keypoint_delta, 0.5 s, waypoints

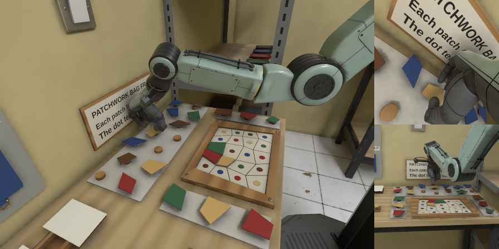R -135 364 569, 16 98 9, -84 9 53, 22, tips 22 27 128, 22 85 130, 8 52 90, -13 49 80. Base. Camera 384, -2 53 85, 100 4 0

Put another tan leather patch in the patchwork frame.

R501517498503500498496501503t500500500i500501500m500500500r500500500 B500500500
